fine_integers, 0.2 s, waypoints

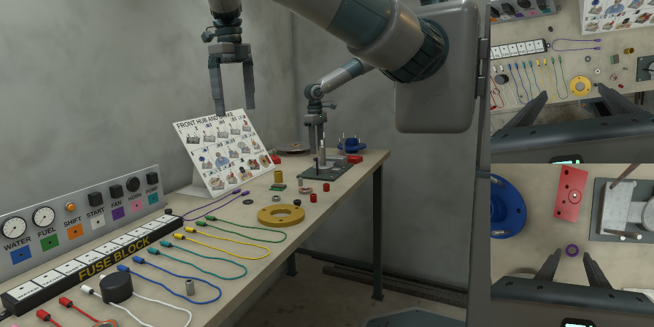R 550 -382 50, -1 -1 -100, 11 99 -1, 56. L 485 294 318, 0 -1 -100, 0 -100 1, 128. Base. Camera -67 1048 394, 57 -79 -24, -82 -56 -9
55004,-38200,4950,-1693,-31315,108,5623,48485,29356,31837,31342,17,-5,12800,0,0,0

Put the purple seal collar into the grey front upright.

55015,-38249,4771,-1708,-31351,92,5623,48280,31094,31849,31423,18,-30,12800,-17,-17,1
